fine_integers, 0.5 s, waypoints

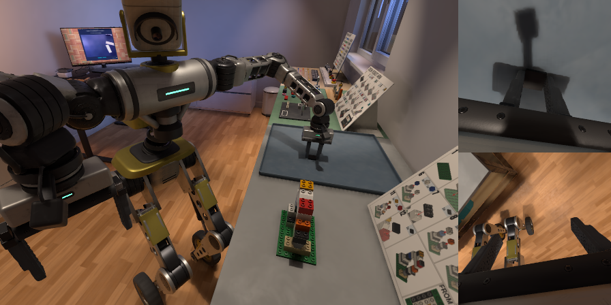R 332 -327 225, 0 0 -100, 0 -100 0, 110. L 315 487 18, 0 0 -100, -87 -49 0, 31. Base. Camera 641 -339 520, -60 61 -51, 71 70 1
33184,-32731,22519,-31413,-8,-3,11000,31547,48738,1838,27134,-15828,-41,3133,0,0,0

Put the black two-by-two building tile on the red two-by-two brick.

33184,-32731,22518,-31413,-8,-2,11000,31500,48720,3956,27139,-15821,-35,1984,0,-2,-2
